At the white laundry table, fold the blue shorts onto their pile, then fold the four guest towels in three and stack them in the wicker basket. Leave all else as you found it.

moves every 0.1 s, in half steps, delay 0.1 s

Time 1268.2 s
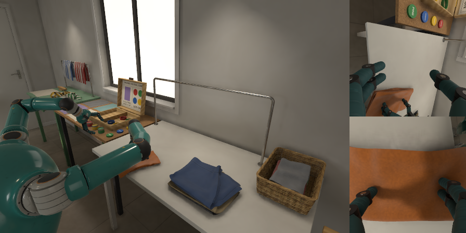C521 R443669495500600500417500445109t500436646i512563647m488562647e464606423 L376625526541577549549436559080t500549646i512452647m488452647e279587509

R499504493500476500500i500500499m500501500
R500502494500476500500
R499502496500478500500
R499504496500478500500
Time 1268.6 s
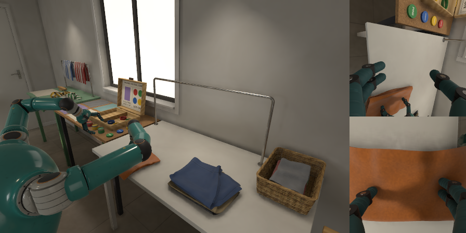C521 R442669494500600500428500431110t500436646i512563646m488563646e465607423 L376625526541577549549436559080t500549646i512452647m488452647e279587509

R498504494500478500500
R499502496500482500500
R500502497499490498500i500500501
hold
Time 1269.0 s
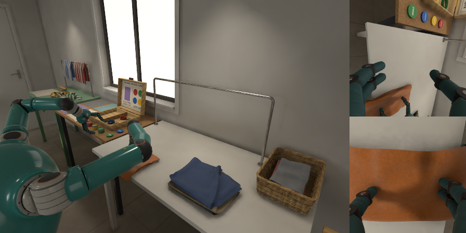C521 R442669493500600500438500422110t500436646i512563646m488563646e465607422 L376625526541577549549436559080t500549646i512452647m488452647e279587509

R500504500500498500500m500501501
hold
hold
R499482498505502496500t500501500
